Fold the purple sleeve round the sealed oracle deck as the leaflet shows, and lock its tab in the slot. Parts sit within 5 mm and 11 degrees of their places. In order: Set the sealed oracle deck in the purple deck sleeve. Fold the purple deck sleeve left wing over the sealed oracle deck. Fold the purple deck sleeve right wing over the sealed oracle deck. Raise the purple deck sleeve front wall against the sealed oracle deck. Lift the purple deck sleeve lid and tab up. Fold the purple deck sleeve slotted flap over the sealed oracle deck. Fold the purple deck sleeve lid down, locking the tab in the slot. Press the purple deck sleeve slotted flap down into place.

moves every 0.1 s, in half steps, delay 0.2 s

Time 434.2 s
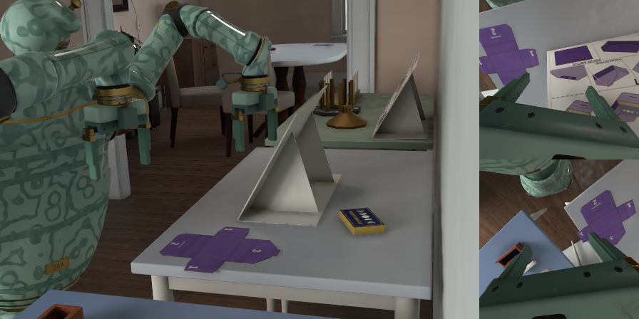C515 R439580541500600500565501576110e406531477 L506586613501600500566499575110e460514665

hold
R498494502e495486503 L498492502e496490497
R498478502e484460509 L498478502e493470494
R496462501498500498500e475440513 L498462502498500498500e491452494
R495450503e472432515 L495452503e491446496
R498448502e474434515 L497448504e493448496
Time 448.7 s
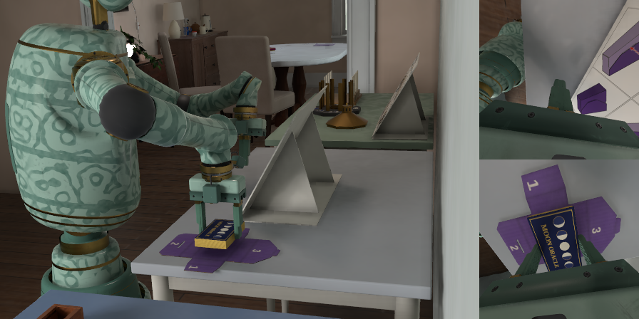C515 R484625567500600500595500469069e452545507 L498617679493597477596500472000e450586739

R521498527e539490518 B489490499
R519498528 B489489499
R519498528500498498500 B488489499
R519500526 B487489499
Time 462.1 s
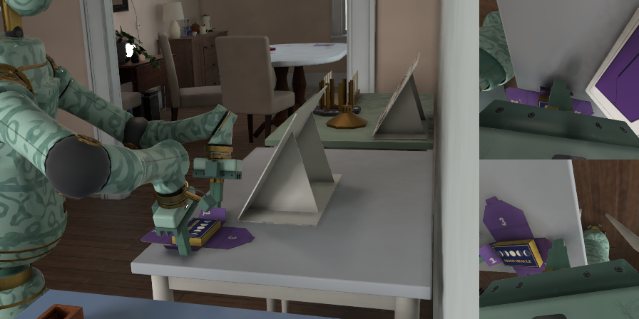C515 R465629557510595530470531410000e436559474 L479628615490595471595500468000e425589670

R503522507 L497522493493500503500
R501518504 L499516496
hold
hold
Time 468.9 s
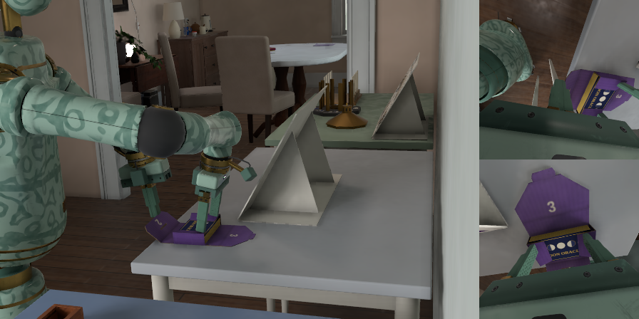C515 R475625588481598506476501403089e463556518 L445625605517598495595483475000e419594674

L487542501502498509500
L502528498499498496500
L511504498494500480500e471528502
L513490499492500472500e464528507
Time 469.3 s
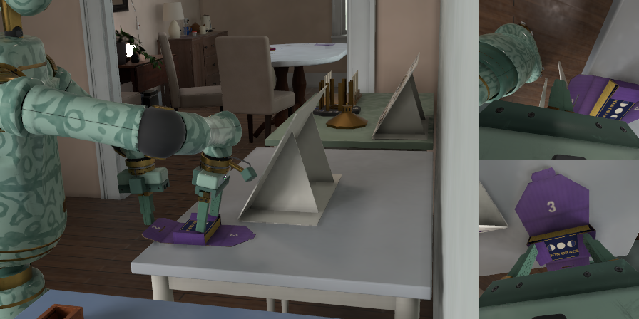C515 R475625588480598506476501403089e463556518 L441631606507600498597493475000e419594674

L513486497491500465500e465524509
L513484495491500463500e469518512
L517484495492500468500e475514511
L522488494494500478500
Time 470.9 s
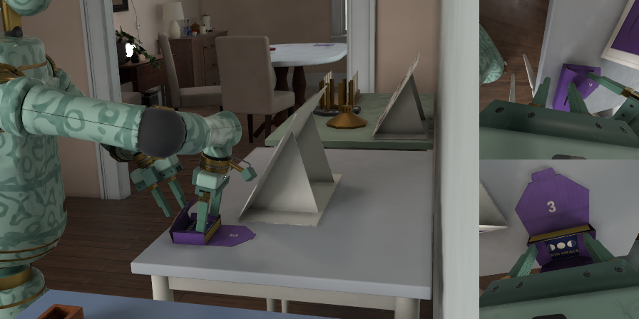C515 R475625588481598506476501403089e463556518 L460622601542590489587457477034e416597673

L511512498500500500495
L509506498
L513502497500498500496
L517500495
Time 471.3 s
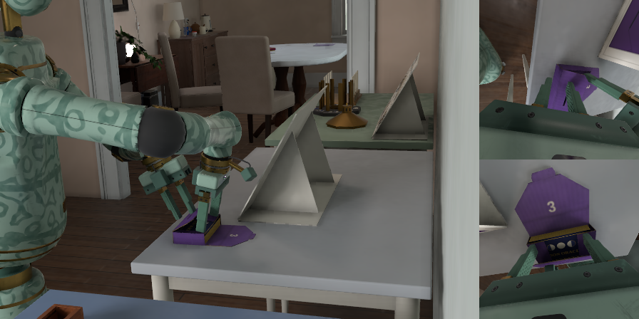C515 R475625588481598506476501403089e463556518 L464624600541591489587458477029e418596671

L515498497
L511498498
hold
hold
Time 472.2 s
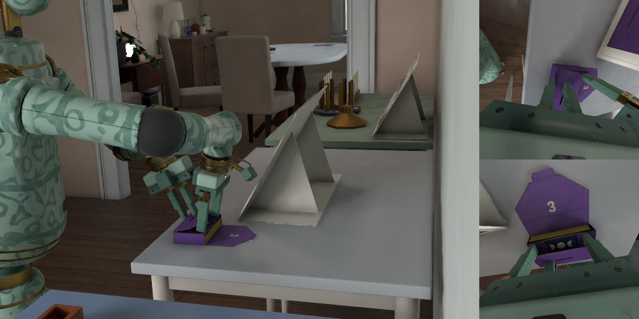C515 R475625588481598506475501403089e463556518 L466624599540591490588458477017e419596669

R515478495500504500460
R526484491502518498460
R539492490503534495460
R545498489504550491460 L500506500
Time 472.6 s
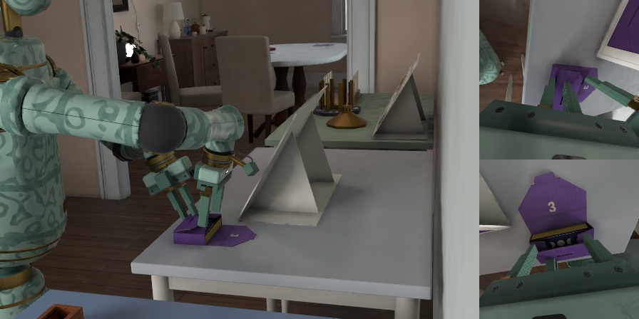C515 R477622588480598505474500403088e463554518 L466625599541591489587458477017e419596670

R549500490505560487460
R547506489505564487482
R547508489503566486500
R548512487499566485500
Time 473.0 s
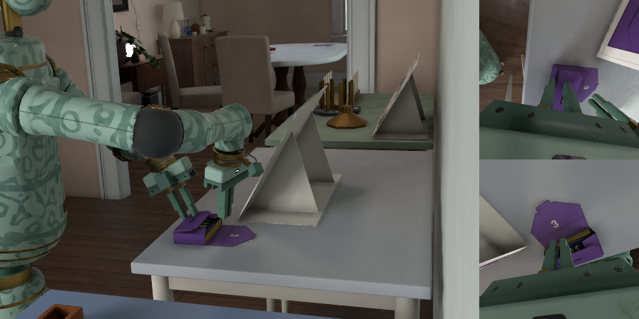C515 R485621586488598513447505415006e462556513 L466625599541591489587458477017e419596670

R546514485499566485500
R544518485497566485500
R540522486495566487500
R531524488493566486500
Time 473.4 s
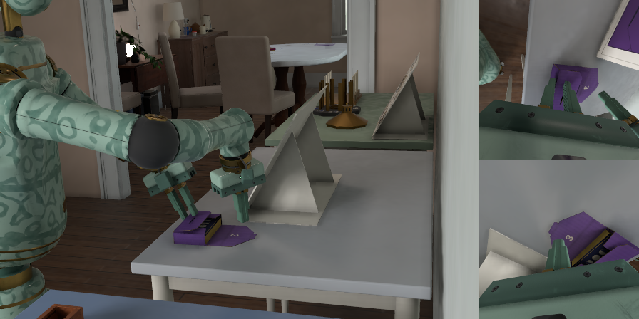C515 R497623583508599515411514457000e460559510 L466625599541591489587458477017e419596670

R523524488492564488500
R512522490492556490500
R505518495493542492500
R502514498496522497500
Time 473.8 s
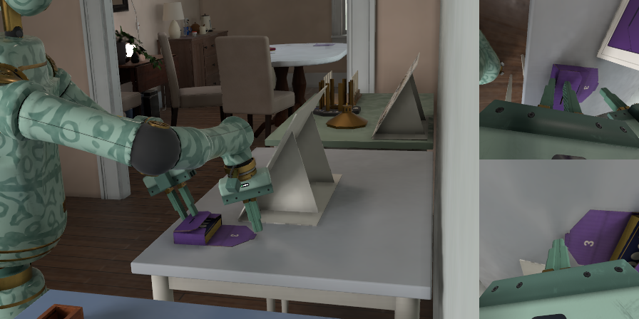C515 R504628580522598504402522499000e460563514 L466625599541591489587458477017e419596670

R500512500498508500500
R498508500
hold
hold
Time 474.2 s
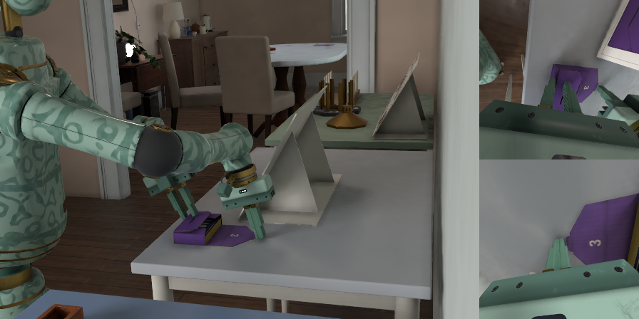C515 R505631579525597494406526524000e460565518 L466625599541591489587458477017e419596670

R493504503
R489502504
R485502505
R485500505
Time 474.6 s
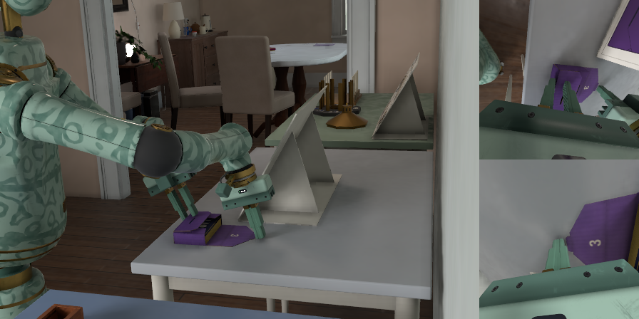C515 R505631579526596494407526524000e460565518 L466625599541591489587458477017e419596670

R489498504
R491496504
R491494504
R491494506
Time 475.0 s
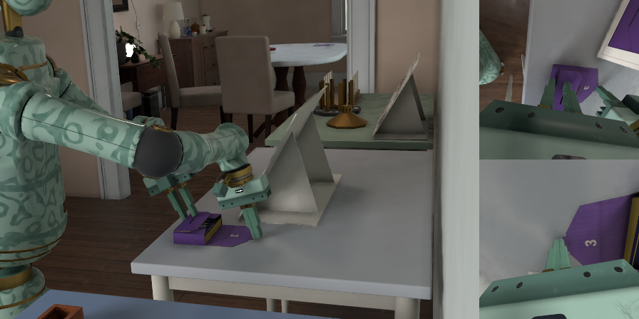C515 R504631580526596493407527524000e460565518 L466625599541591489588458476016e419596670

R487496505
R482498507
R474502509
R472504508
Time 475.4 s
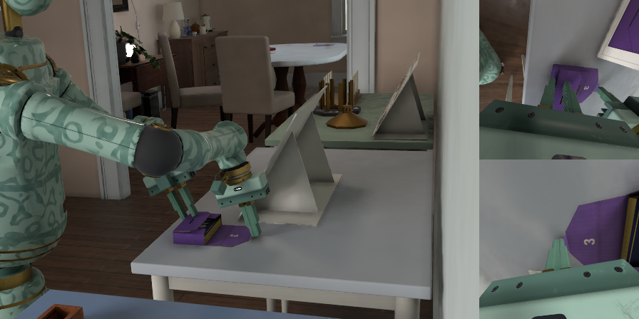C515 R503630580526596493407527524000e461564518 L466625600541591490588458476016e419596670

R489494504503498507500
R507486497503500513500
R520490494506500522500
R526498493506500528500
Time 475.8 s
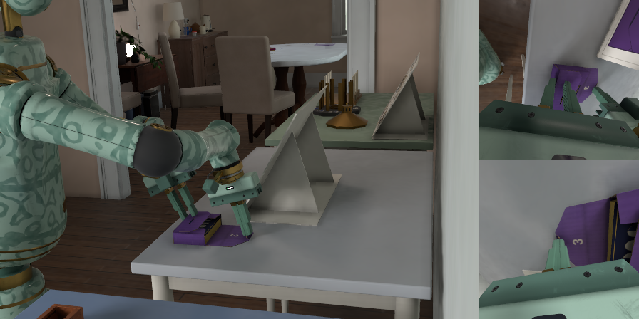C515 R498630581524597494406525524000e460564517 L466625600541591489588458477016e419596670

R521508496507500524500
R511516498507500518500
R502520498
R500516500
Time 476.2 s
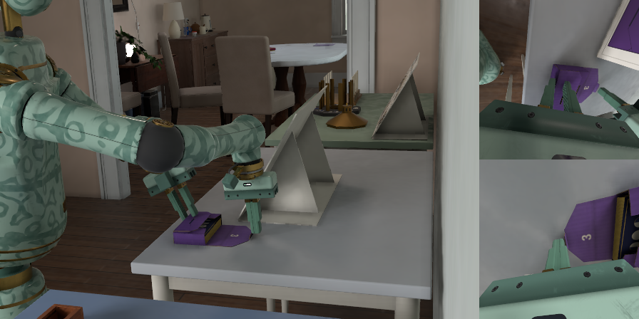C515 R503629580506600499403507524000e461563520 L466625599541591489588458477017e419596670

R498508500
R498504500
hold
hold
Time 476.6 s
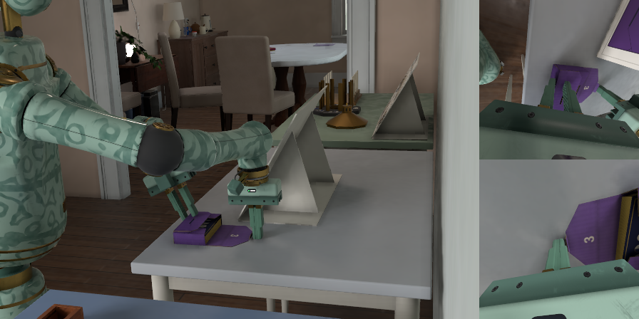C515 R504632580503600500403503524000e461565521 L466625599541591489587458477016e419596670

R492504500
R485502503
R485502503
R489502502
hold
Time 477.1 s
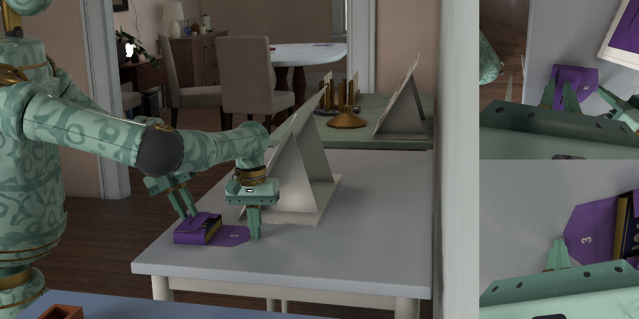C515 R502632580503600500403503524000e461565521 L466625599541591489587458477016e419596670

R493500503500500502500
R493496503501500506500
R491490502504498511500
R491482504505498517500
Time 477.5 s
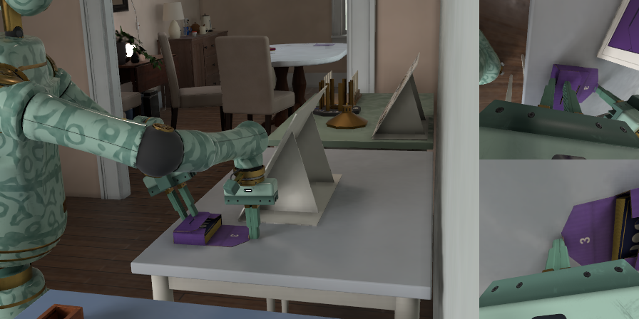C515 R502632580503600499403503525000e461565520 L466625599541591489588458476016e419596670

R487480505506500522500
R484478507505500524500
R480478506505500524500
R478480508
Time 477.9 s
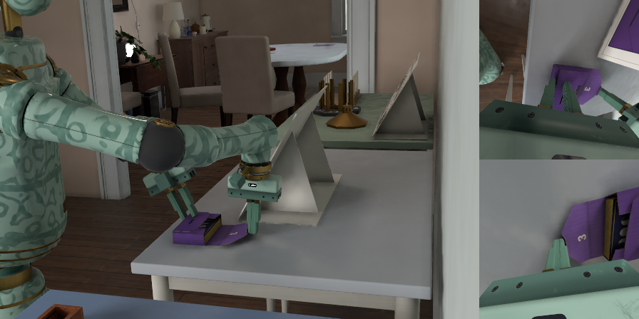C515 R501628580490599503404490524000e461563522 L466625600541591489588458476016e419596670

R482484507
R504494501498498491500
R527506496495500483500
R528528494495500483500
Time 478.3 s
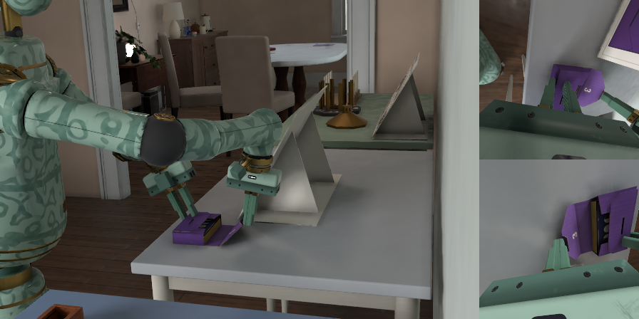C515 R498624581483598504405483524000e462561522 L466625600541591490588458476017e419596670

R513548497
R498534500503500505500
R489510502507500518500
R485492503506500528500
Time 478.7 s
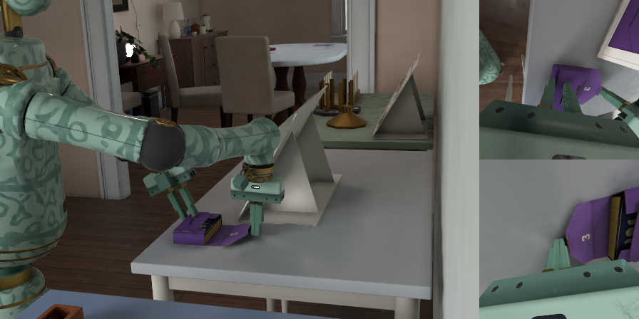C515 R503631580492600502403492524000e462563523 L466625600541591489588458477016e419596670

R487484503507500534500
R485482503509500535500
R481484504510500533500
R478486508506500522500
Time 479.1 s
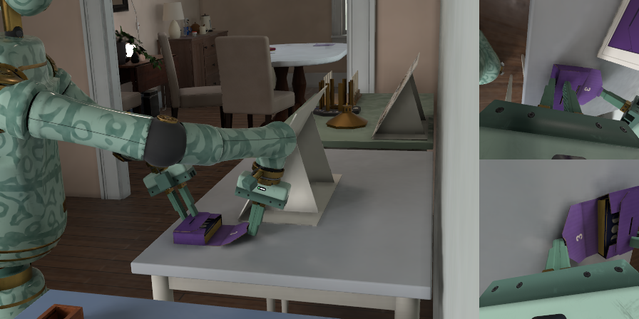C515 R500629581471595507408470523000e462563529 L466625599541591489588458477016e419596670

R474492509502500511500
R472496506
R472496506
R474484505
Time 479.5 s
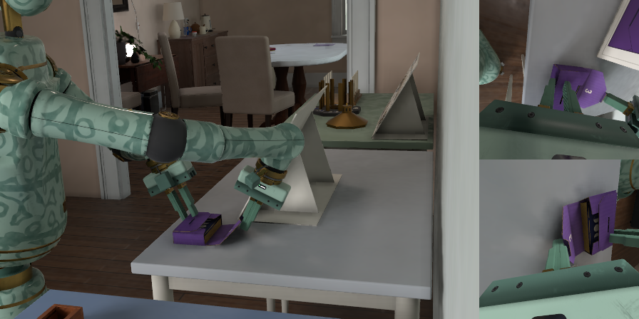C515 R495627582458590511413456522000e463562533 L466625599541591489588458476016e419596670

R474474505500500500517
R474474505502500502500
R472480506501500504520
R470488508501500506500
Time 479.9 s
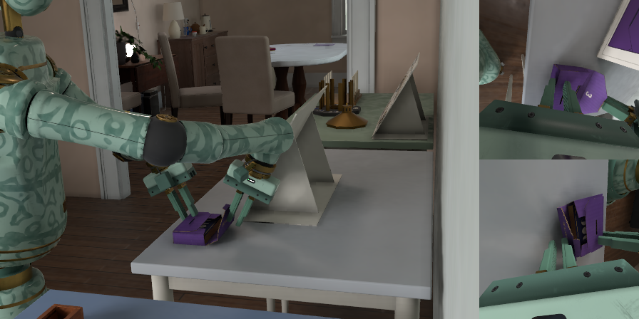C515 R489623583458590511413457522017e462562527 L466625599541591489588458476016e419596670

R467496510501500506507
R468504508503500507500
R468510508505500507500
R472510506510502502500
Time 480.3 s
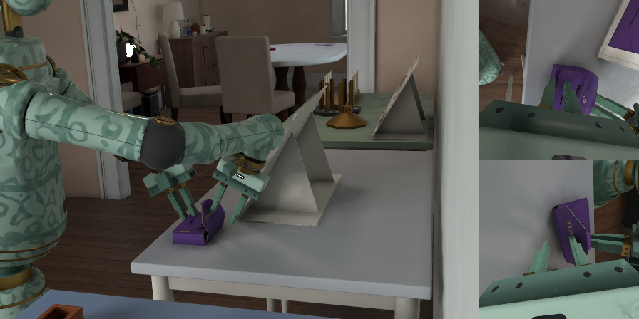C515 R483621585455588512414453522038e462562523 L466625599541591489588458476016e419596670

R477506503516504493500
R478506499516504481500
R478506499514506474500
R486504499510504484500
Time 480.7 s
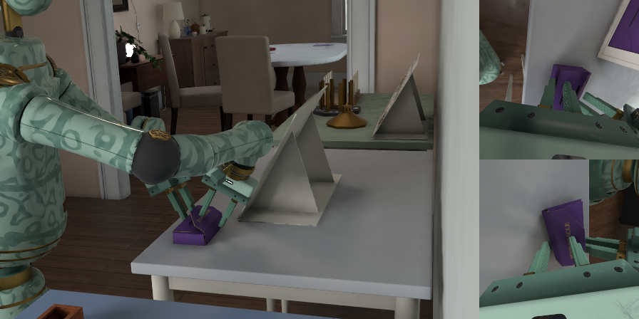C515 R478622586455587519415452520038e459567517 L466625599541591489588458476016e419596670

R494502501
R500500500500500500500
R500500500
hold
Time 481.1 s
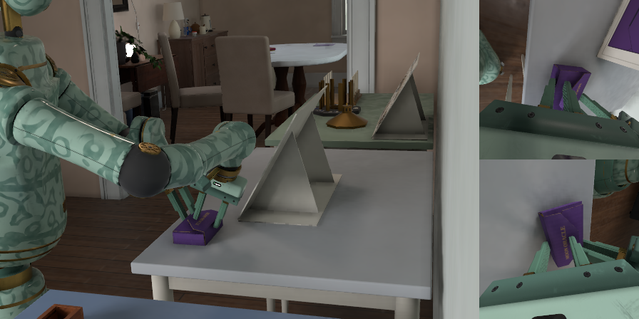C515 R475623586467591526410461519039e456571509 L466625599541591489587458476016e419596670

R502502498497500493500
R504504499497502485500
R506504499497502485500
R507504497496500489500
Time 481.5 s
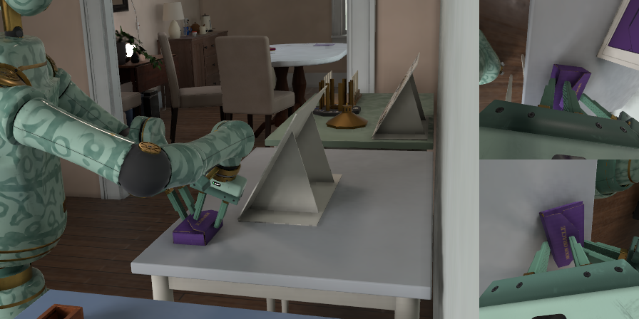C515 R475623586468591525409463519039e456570509 L466625599541591489587458476016e419596670

R509504498497500493500
R509506498
hold
R500502500500500498500
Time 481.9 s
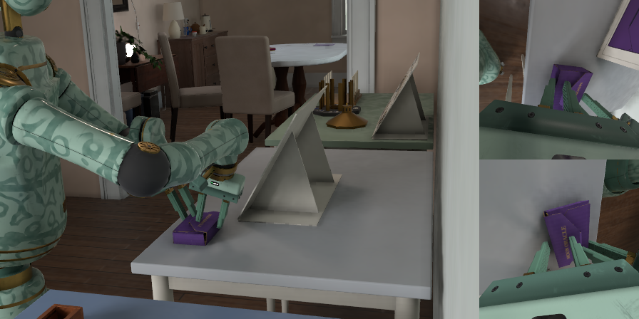C515 R477624586477594524406472521039e456570508 L466625599541591489587458477016e419596670

R493498503499500494500
R485498503498500489500
R481500504498500491500
R483500505
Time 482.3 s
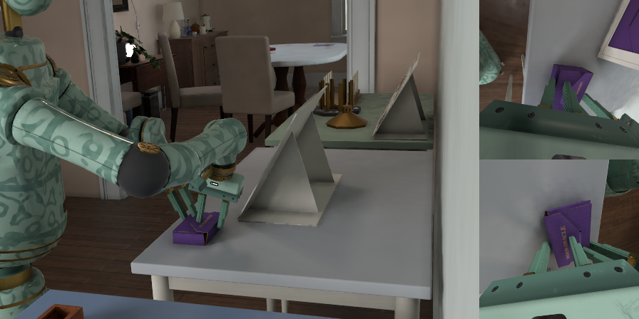C515 R476624586480595523406475521039e456570508 L466625599541591489588458477016e419596670

R489504502
R494510501
R494510501500500502500
hold
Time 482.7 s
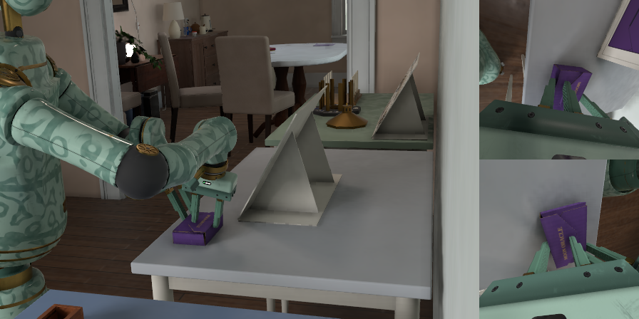C515 R474624586483596523405479522039e455571507 L466625599541591489588458476016e419596670

R496500501501500506500
R498496500501498513500
R502494500506498522500
R504492501508498528500
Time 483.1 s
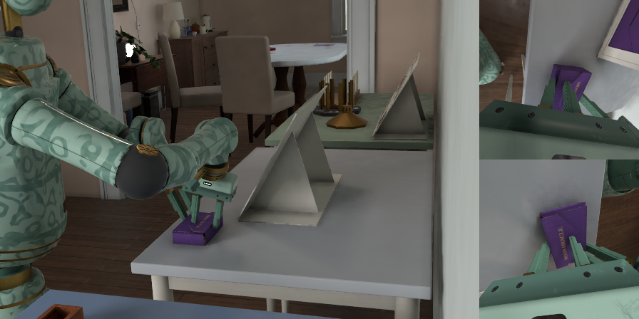C515 R474625586481595523405476522039e455571507 L466625599541591489588458476016e419596670

R504494501505498517500
hold
R498498500500500500500
hold
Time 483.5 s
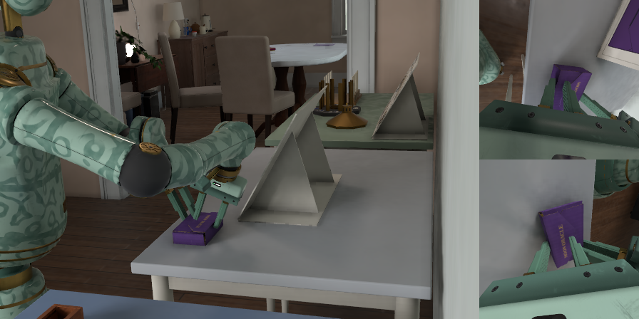C515 R475623586467591526410462519039e456571509 L466625599541591489588458477016e419596670

R500498498500500500505 L498500502500498500505
R505494495 L493494503
R509486494 L489486502
R510478492 L485478503
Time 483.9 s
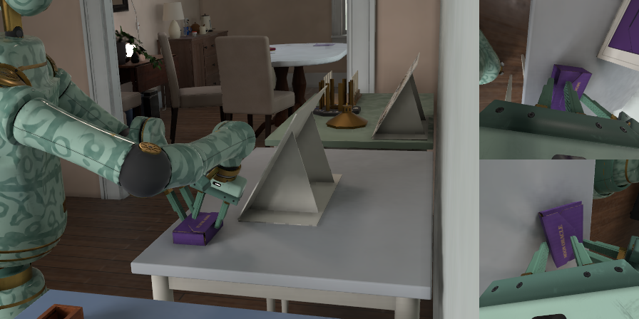C515 R475623586467591526410462519044e456570509 L466625600541591490588458477021e419596670

R509474488500500498460 L486474507500500502479
R491478474494500491460 L507478518501502515500
R471488455488502479474 L529486528503502527500
R454508435482502468500 L548500543504502540500
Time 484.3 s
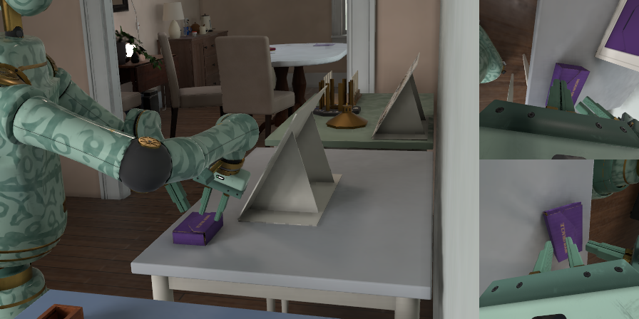C515 R477619584468591526409462519026e457568508 L464621601541591489588458477001e419595671

R446528425480502461500 L557516551502502547500
R454542437483500466500 L546532542501502543500e522480484
R468548459487500475500 L529540527502502531500
R487530493493500486500 L509526498501500516500
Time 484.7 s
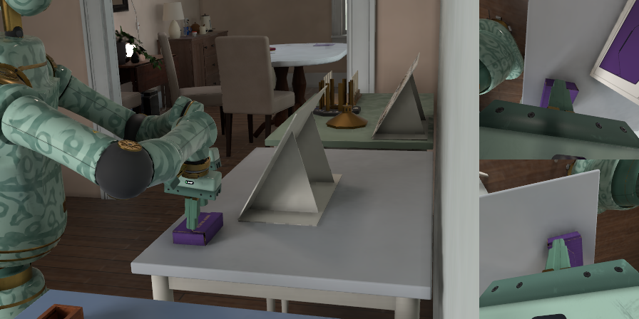C515 R467622569493599513403490524000e451566494 L475622611509599491596489475000e426587671

R501506523 L495506476
R506496530 L492496472
R505496524 L494494478
R503496515 L495496483
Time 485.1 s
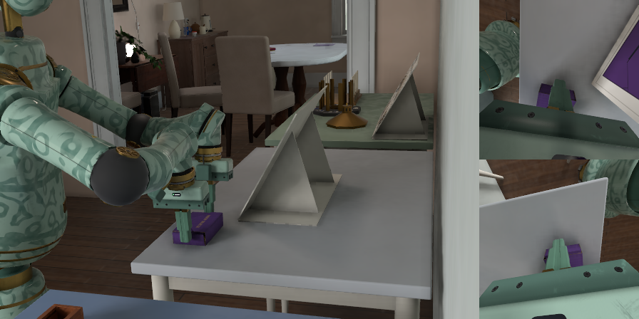C515 R465627568502600509403500524000e449568492 L476627610497600491597500475000e429586666

R501498513 L494500489
L495500493
R501498504 L497500493
R499496496 L500498502
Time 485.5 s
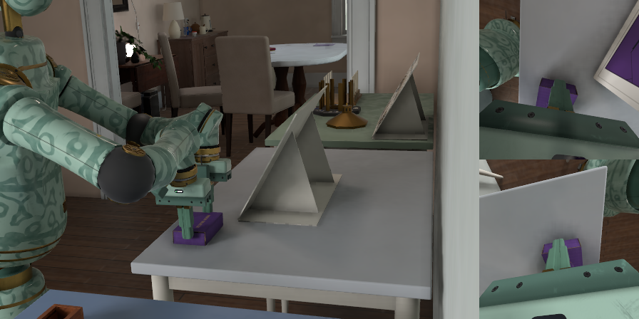C515 R465627572502600508403500524000e451568496 L476626607498600492597500475000e429586664

R497496487 L500496510
R494498489 L501496513
R497498495
hold
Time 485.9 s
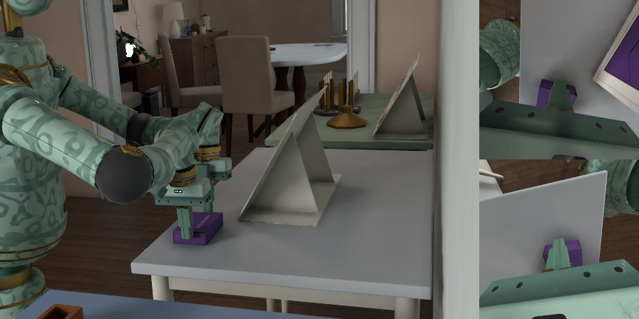C515 R465626570502600509403500524000e450568494 L476626608498600491597500475000e429585665

hold
R498478498 L495478505
R497454493500500500540 L492454511500500500540
R493438484500500500540e503460484 L487436522500500500540
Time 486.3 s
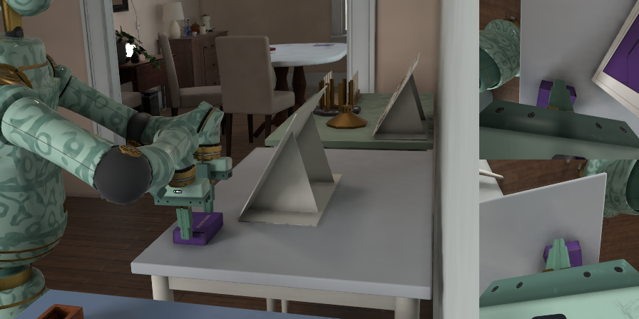C515 R465626570502600509403500524000e450568494 L476626609498600491597500475000e429585666

R488430477500500500540 L481428533502500500540
R487434473500500500529 L478434538502500500519
R489446473 L478446536
R492460480 L484462529
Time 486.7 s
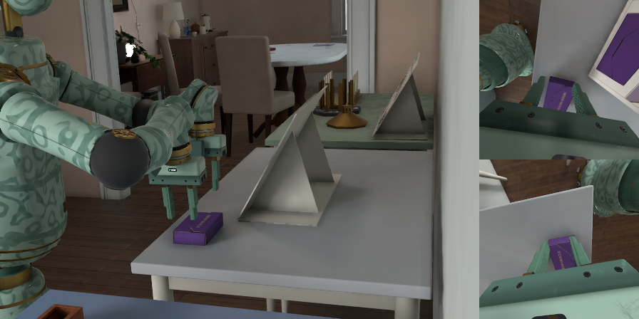C515 R463612566503600509403500524054e450560490 L473611614499600492597499475060e432578673

R495472485 L487474522
R496486491 L494486511
hold
L500498500500500502500
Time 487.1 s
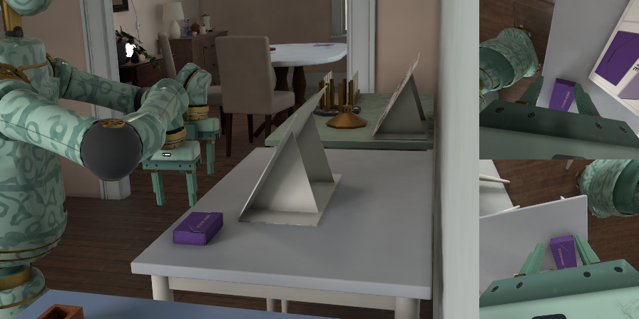C515 R462604562502600509403500524059e448555485 L469603620499600492597499475059e432571681

hold
hold
hold
hold
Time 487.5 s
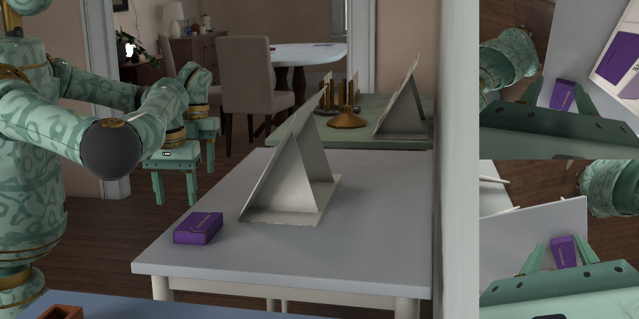C515 R462604562502600509403500524059e448555485 L469603620498600491597500475059e432570682

hold
hold
hold
hold
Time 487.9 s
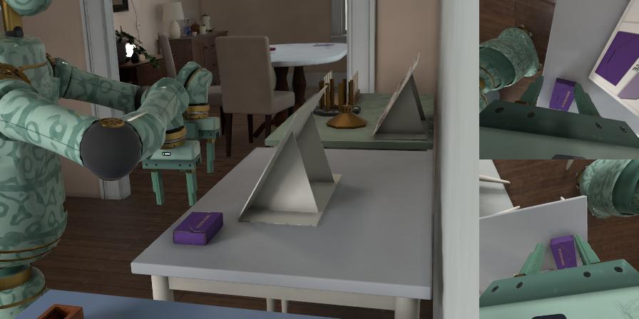C515 R462604562502600509403500524059e448555485 L469603620498600492597500475059e432570682

hold
hold
hold
hold
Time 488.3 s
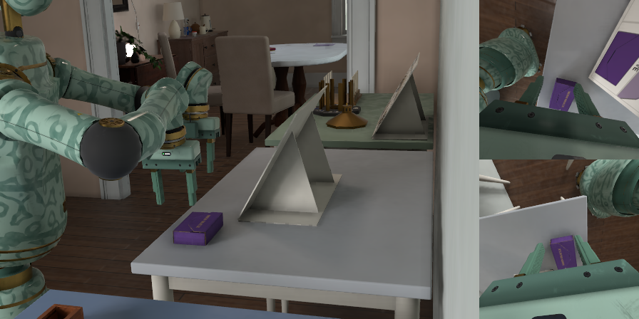C515 R462604562502600509403500524059e448555485 L469603620498600492597500475059e432570682

done
